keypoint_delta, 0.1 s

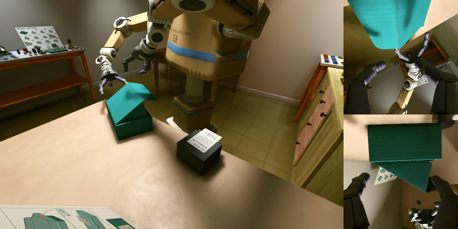R -287 349 772, 48 36 -80, 87 -8 48, 120, tips 0 -68 146, 0 68 147. L -169 232 728, -50 74 44, -84 -29 -46, 56, tips 0 37 146, 0 -36 146. Base. Camera 465, 1 54 84, 100 -2 0

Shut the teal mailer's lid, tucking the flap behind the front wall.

R520486494500488499494498492t500500500i500500499 L467479495517519502529502508t500500500i500501501 B500500500
